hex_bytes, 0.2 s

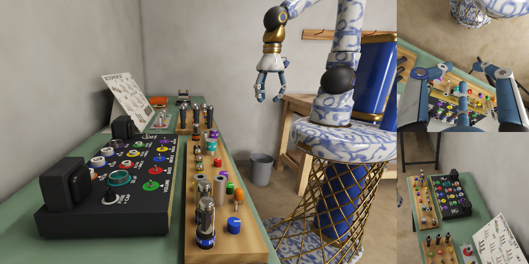R 248 111 729, 0 100 1, 8 0 -100, 45, tips 0 -31 147, 26 15 147, -26 15 147. Base. Camera 318, 0 32 95, 100 -1 0

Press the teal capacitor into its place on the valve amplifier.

800800800800800800AF480080080080080080080080080083D82E7EA
